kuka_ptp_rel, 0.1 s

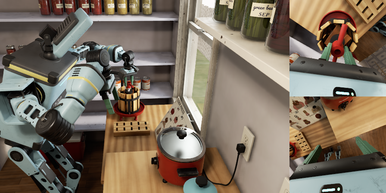R joints 116 47 -58 115 -86 115 -113, 442 -235 490, 26 0 -97, 0 -100 0, 110. L joints 96 84 -77 107 -92 88 -31, 404 485 258, 0 0 -100, -81 -58 0, 38. Torso joints 452. Base. Camera 638 -1146 1004, -6 89 -46, 100 8 1

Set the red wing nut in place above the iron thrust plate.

L: PTP_REL {A1 -0.49, A2 -0.02, A3 0.54, A4 0.10, A5 -0.07, A6 0.07, A7 -11.61}
L: GRIP(28.4)
